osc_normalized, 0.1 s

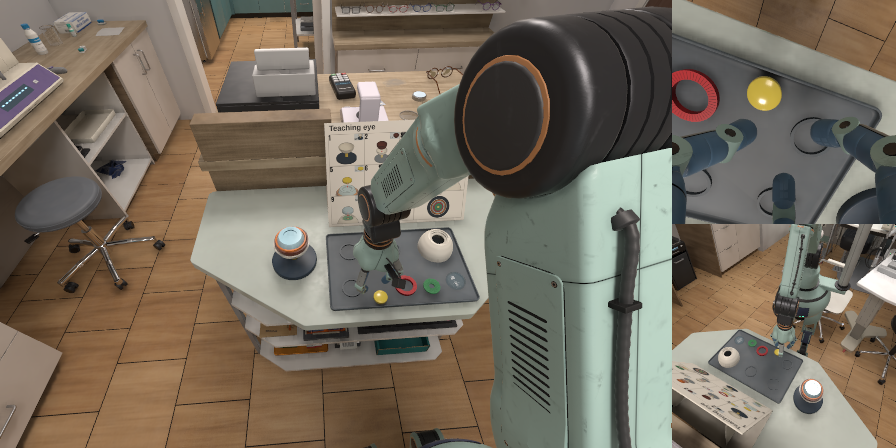R 398 31 85, 0 -1 -100, 31 95 -1, 45, tips 0 -31 147, 26 15 147, -27 15 147. Base. Camera 49 194 718, 64 -14 -76, -21 -98 0

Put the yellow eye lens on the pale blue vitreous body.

[-0.022, -0.025, -0.027, -0.004, 0.002, -0.117, 0.37, 0.000, 0.000, 0.000, 0.000, 0.000, 0.000, 0.000, 0.000, 0.000, 0.000, 0.000, 0.000]
